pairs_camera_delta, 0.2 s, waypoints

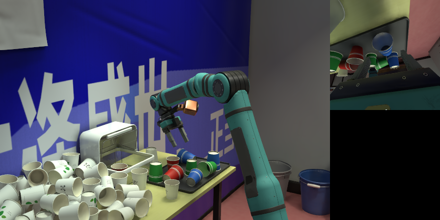R 74 155 2121, 43 89 -15, 63 -18 76, 85. Camera 1462, 0 -97 -23

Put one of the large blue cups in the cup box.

position x=-2 y=+35 z=+8 rotation rx=+0.0 ry=-0.9 rz=-0.2
